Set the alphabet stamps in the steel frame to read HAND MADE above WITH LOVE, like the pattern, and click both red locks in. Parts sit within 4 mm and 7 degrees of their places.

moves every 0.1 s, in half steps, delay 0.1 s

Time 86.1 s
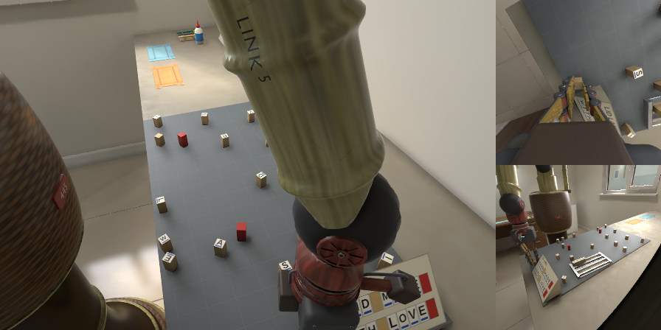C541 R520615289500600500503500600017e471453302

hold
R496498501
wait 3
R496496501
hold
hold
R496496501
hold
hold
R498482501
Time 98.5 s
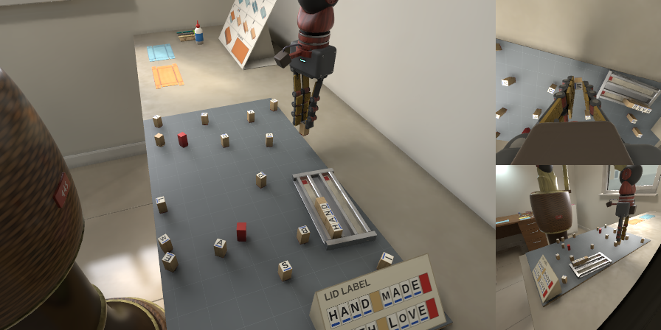C541 R535597407501600498552498415017e467453374

R500494434498580501500
R502492438497580499500
R501496436496580501500
R501498436496580501500
R503498435498580501500
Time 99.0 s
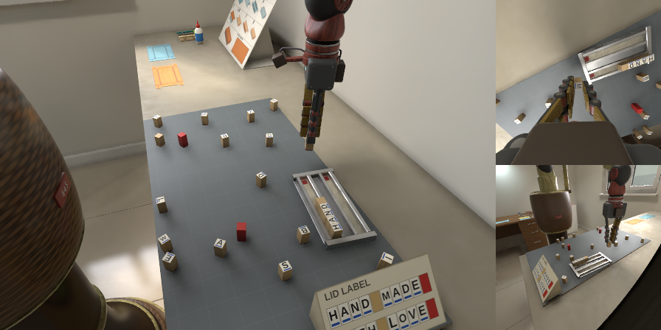C541 R535597391499600496484496401017e469450366

R503496435498580501500
R502498434498580501500
R502500434496580501500
R502506432496578501500
R504508433498574501500
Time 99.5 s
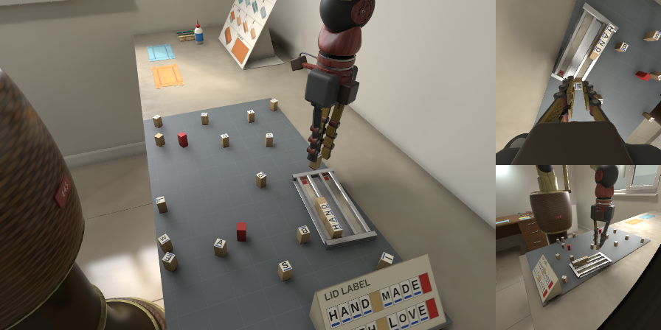C541 R536598375495600496424494435017e472449357

R501516442499564503500
R501520455500552500500
R501520472500534500500
R501514485500520500500
R498506494500510500500
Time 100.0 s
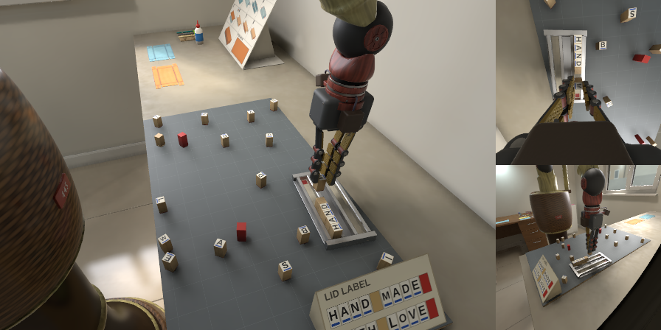C541 R537603363492600498403492476017e475453349

hold
R497496499
hold
hold
R499508496
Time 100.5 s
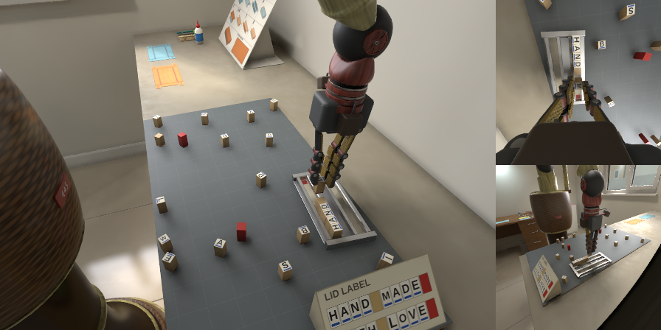C541 R537604363493600498403492478017e475453349

R499518496
R499526496
R499526496
R499522496
R497518497
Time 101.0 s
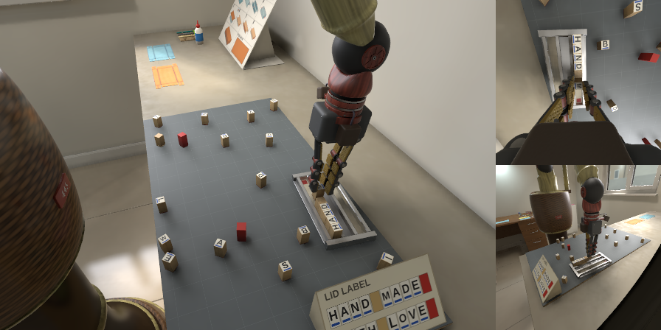C541 R537610363492600498403492478017e477457350

R499512498
R497512497
R498508494501500496500
R495504493502500493500
R496500495502500493500
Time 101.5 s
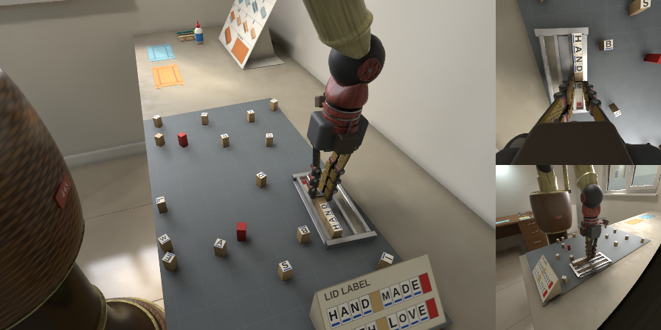C541 R537613363494600498403494478017e478461350

R497498497501500496500
hold
hold
R499496498502500499510
hold
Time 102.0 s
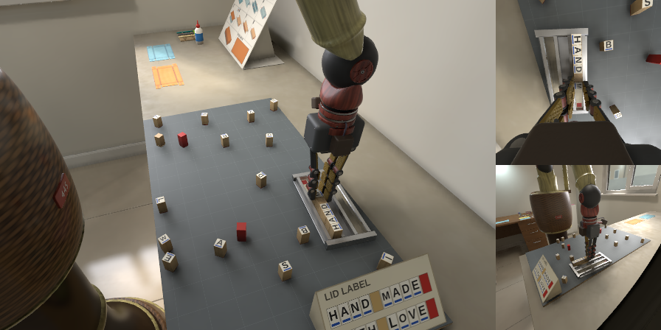C541 R537614362496600499403496478017e477460349

hold
hold
hold
hold
hold
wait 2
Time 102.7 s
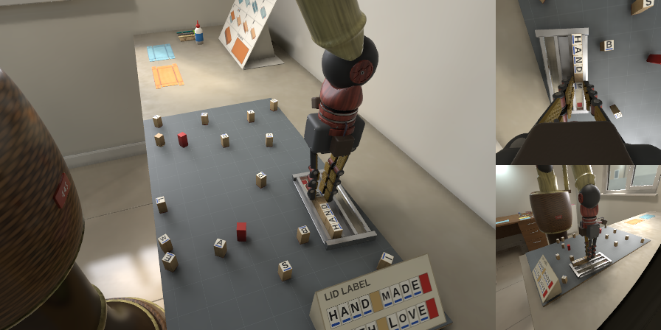C541 R537613362497600500403497478023e477459349

hold
R497480497
R492462494500498500500
R470444481499484498500
R438440462500468500500
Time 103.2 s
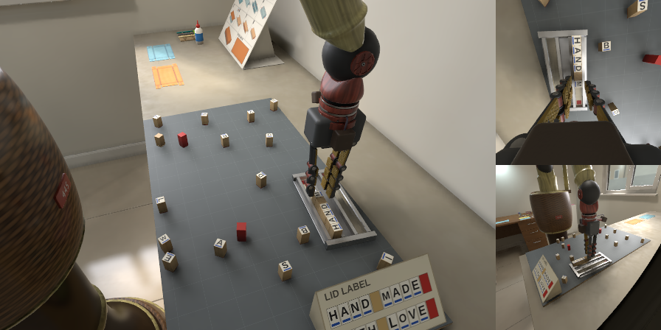C541 R536609362497600499403497477028e476456349

R406454444500452500500
R387474431500438500500
R374494425500430500500
R376498425502428499500
R379502428502430499500
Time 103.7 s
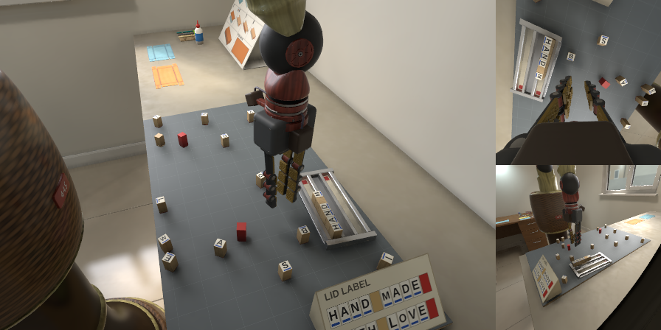C541 R511602347500600499425499434028e465439342

R385506432500436500500
R404512443500450500500
R425520456501462502500
R457522475499476503500
R479520488499486503500
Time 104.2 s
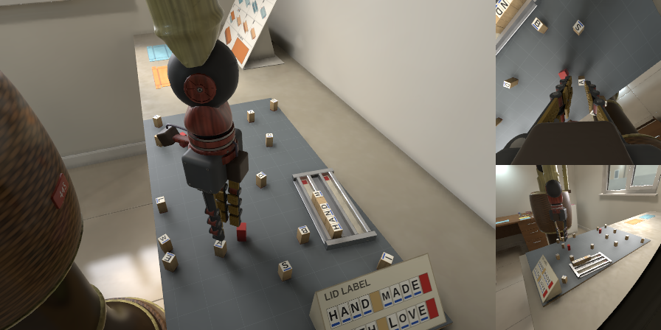C541 R487605333500600501462501408028e459434332

R495510498
hold
hold
hold
hold
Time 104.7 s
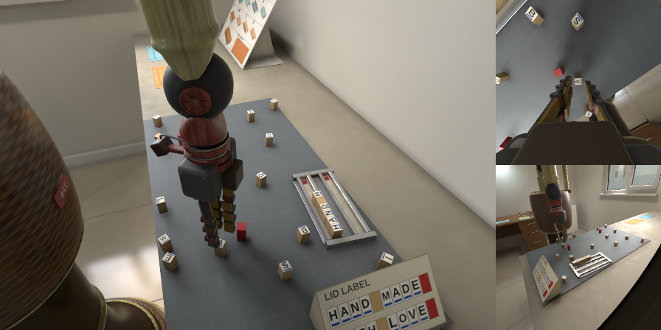C541 R486608332500600500465500406028e460436331

hold
R500498500
hold
hold
hold
R498504501
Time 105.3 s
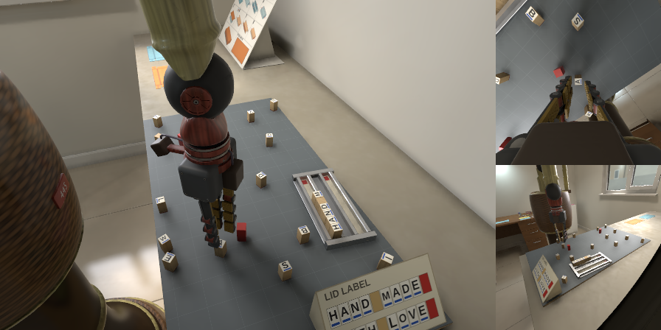C541 R486608332500600500465500406028e460436331

R498514501
R497522499
R499522498
R499520498
R497516499499502498486
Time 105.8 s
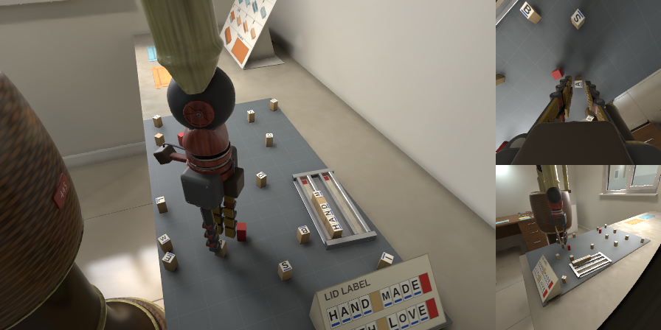C541 R486612332499600500465500406028e462440331

R497512499
R497506499
R497502499
Re516506498
hold
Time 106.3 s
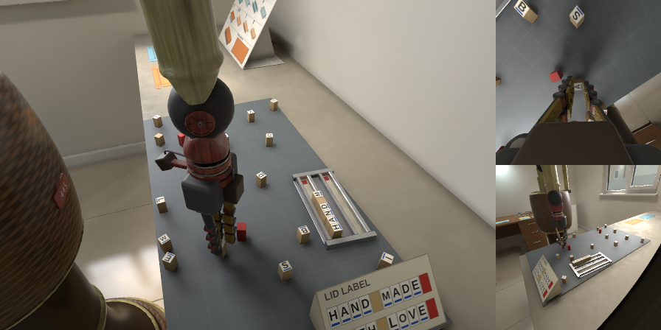C541 R486615332500600500465500406018e464443331

hold
hold
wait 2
R498482501
R498464501500498500500
R503434501500490500500
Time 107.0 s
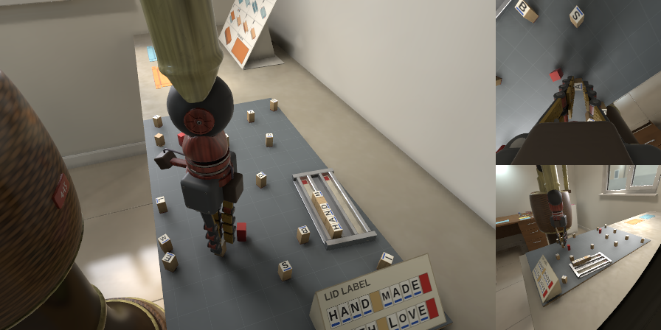C541 R486613332500600500465500406017e464442332

R506418506501480502500
R531426523498458501500
R552450539498438501500
R563474546496426501500
R567486546498422501500
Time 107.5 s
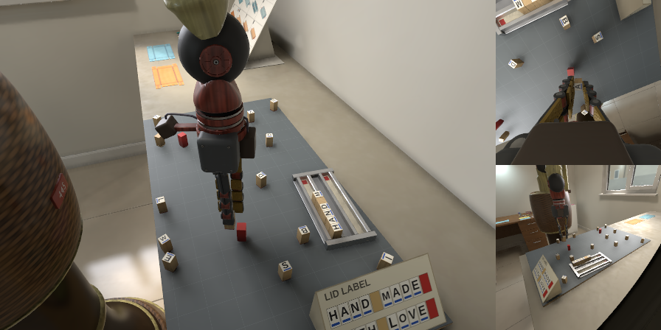C541 R493598338501600499497499400017e458430335

R562492544497422499500
R557494542499422498500
R552494541499424496500
R552496541499424496500
R557496542499424496500
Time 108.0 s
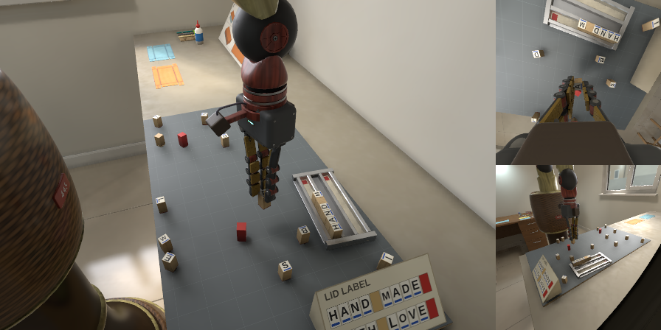C541 R509597349502600497561496421017e462432342

R556498540499422498500
R559498541499422496500
R559500541499424496500
R559502543501426496500
R557508542501430496500
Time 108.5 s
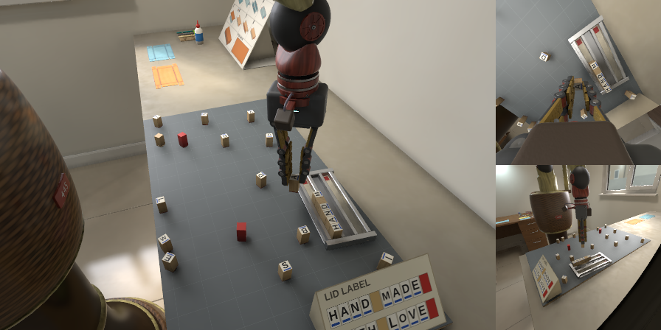C541 R524598360506600498597494476017e466437348

R551514537501438496500
R540520529501450497500
R525520517501466497500
R511518507501480497500
R500508500501490497500
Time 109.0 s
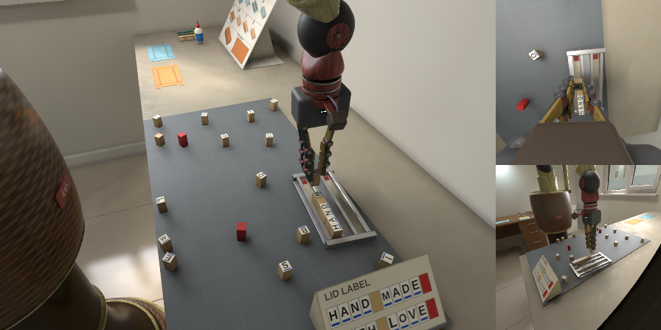C541 R534603368507600501598493519017e471445352

hold
hold
hold
R499498498
R501504497
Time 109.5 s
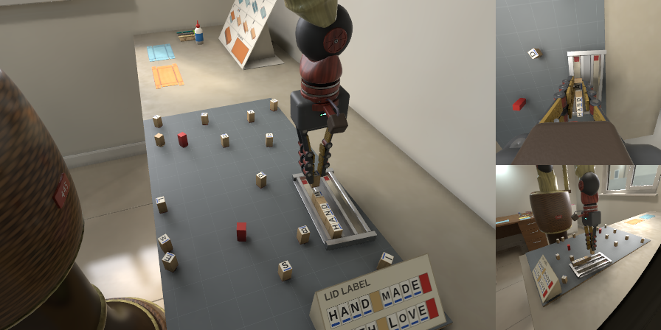C541 R534603368508600502597492522017e471446352

R501514496
R498524494
R498528494
R499524496
R499518498
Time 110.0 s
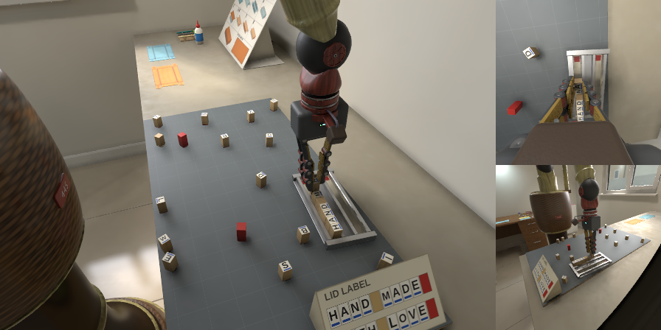C541 R535609367508600502597492522017e473450352

R497514497
R497512497
R501508496499500503500
R502506495498500505500
R502504495498500507500
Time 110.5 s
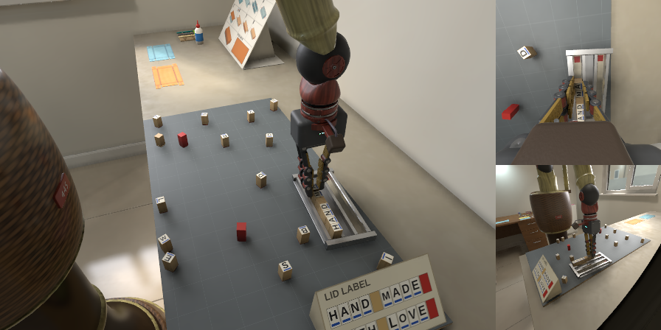C541 R535613367507600501597493522017e474454352

R501502497500500506500
hold
hold
hold
R497498499500500500510
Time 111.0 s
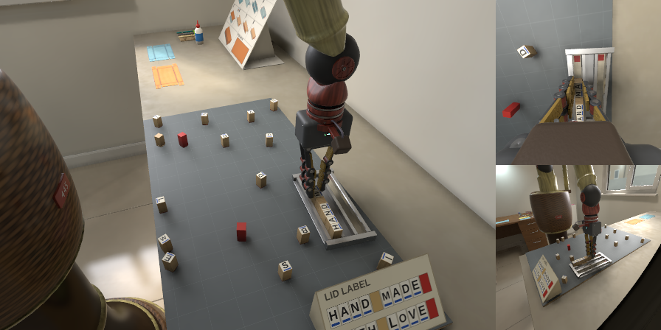C541 R535614367503600501597497522017e476456352

hold
hold
hold
hold
hold
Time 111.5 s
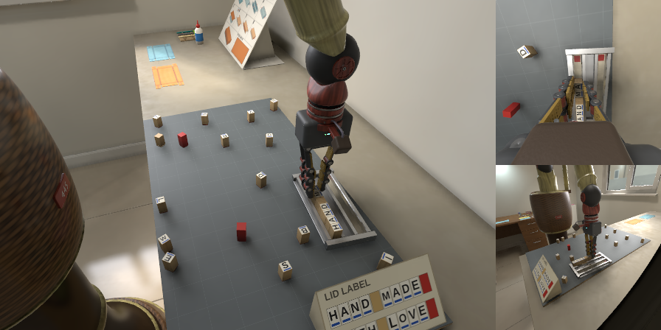C541 R535614367503600501597497522021e476456352

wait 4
R499496496
hold
hold
hold
R497480497
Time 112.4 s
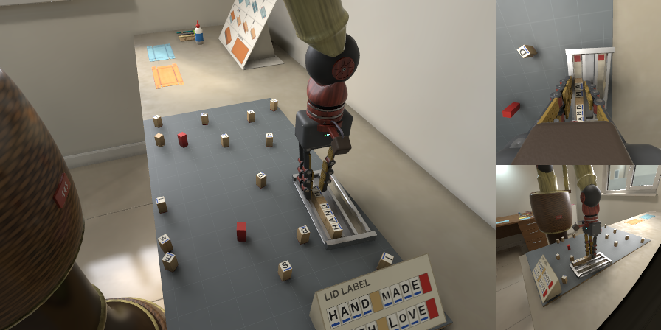C541 R535614367503600501597497522028e476456352

R494464500500498500500
R468448511500486500500
R433448528498472501500
R400464541499458503500
R387486548499450504500
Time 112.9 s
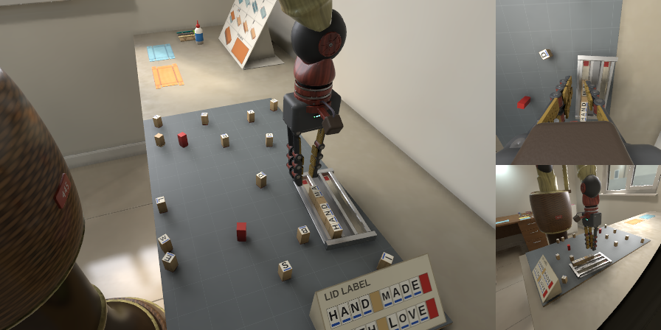C541 R527605371503600501594497534028e471447353

R398504542498454505500
R423512533499464503500
R452516519499478503500
R475514507501488502500
R492506501
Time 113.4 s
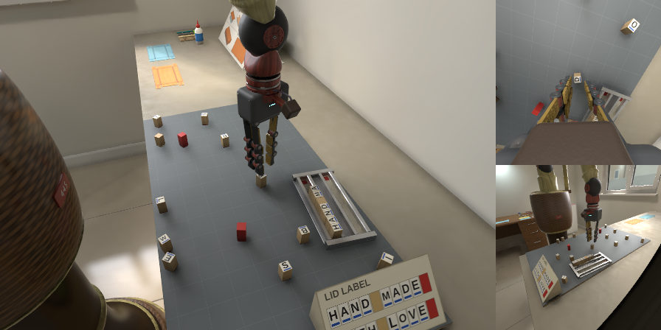C541 R507607380501600499579500561028e464442362

hold
hold
hold
R497504499
R497514499
R497522499
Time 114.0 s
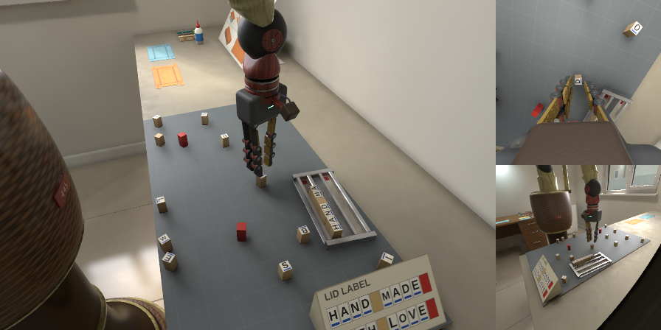C541 R507608380500600500578500562028e464443362

R497522499
R497520499
R497516497500500500486
R497512497
R499506498
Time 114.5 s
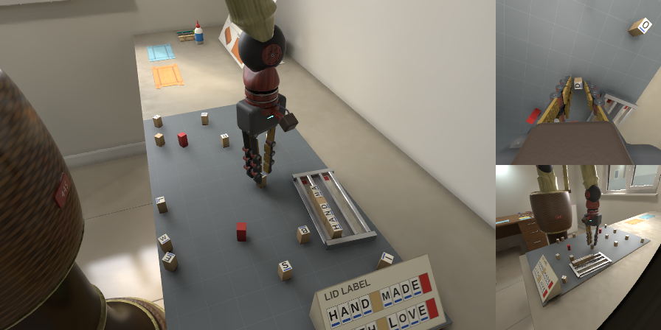C541 R506614380500600500578500562028e466448363

hold
R499498498
hold
hold
hold
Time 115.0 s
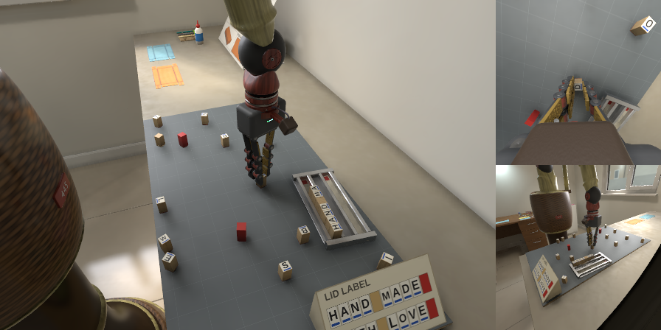C541 R506615380500600500578500562018e466449364

hold
hold
R499484498
R499466498
R499440498502502499500
R504424494502506499500
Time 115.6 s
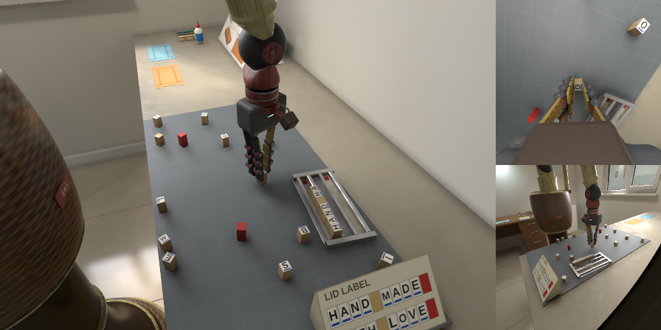C541 R507611380501600500578500562017e465447363

R538428487501520497500
R574448476503534497500
R599476469504546494500
R604494470504548492500
R586510474502540493500
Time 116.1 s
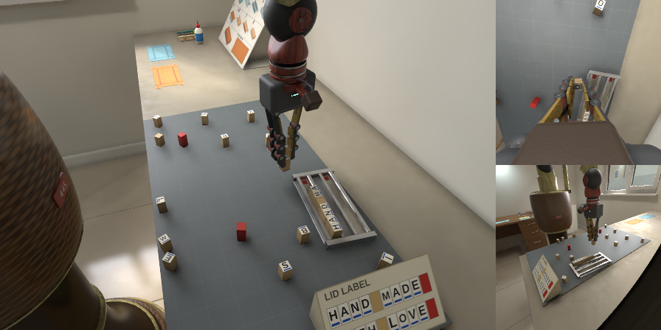C541 R521599375504600502591496540017e465439357

R563516480502528493500
R531518487501518496500
R513512493501510496500
R501506497
hold
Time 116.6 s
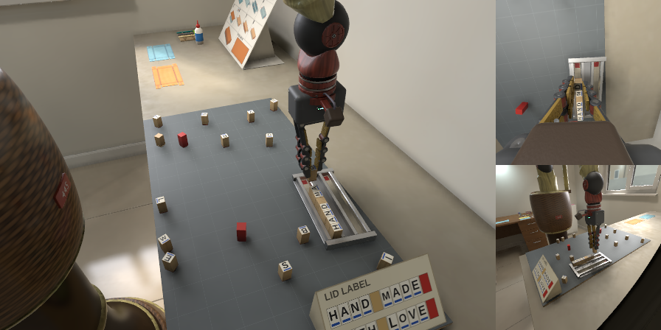C541 R533603372507600502597492522017e470446354

R499498498
hold
hold
R499506496
R499518496
